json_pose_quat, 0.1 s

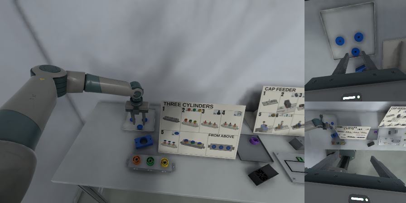R 487 -189 705, 0 0 -100, 0 -100 0, 128. L 632 215 56, 0 0 -100, 13 -99 0, 52. Base. Camera 138 18 700, 73 16 -66, 22 -98 0
{"right": {"position": [0.487, -0.189, 0.705], "rotation": [0.000, 1.000, 0.000, -0.001], "gripper": 0.128}, "left": {"position": [0.632, 0.215, 0.056], "rotation": [0.002, 0.998, 0.065, 0.001], "gripper": 0.052}, "base": [0.000, 0.000, 0.000]}

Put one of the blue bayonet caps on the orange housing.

{"right": {"position": [0.488, -0.189, 0.705]}, "left": {"position": [0.633, 0.213, 0.036]}}
